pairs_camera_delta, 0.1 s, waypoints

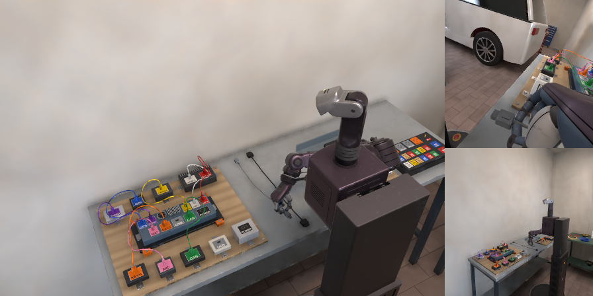R 237 248 1570, 23 93 30, -87 33 -36, 0, tips 15 30 90, 16 45 92, 6 38 53, -8 35 48, -18 35 43. Base. Camera 1311, -6 -75 -65

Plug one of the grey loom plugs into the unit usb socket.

position x=-16 y=-89 z=-49 rotation rx=+11.1 ry=-10.8 rz=+4.2 grip=+1 thumb thumb_x=+1 thumb_y=+12 thumb_z=-7 index index_x=+2 index_y=-12 index_z=-7 middle middle_x=+0 middle_y=+0 middle_z=+0 ring ring_x=-1 ring_y=+1 ring_z=-1 little little_x=+0 little_y=+0 little_z=+0 | base forward=+0 left=-1 turn_left=+0.0
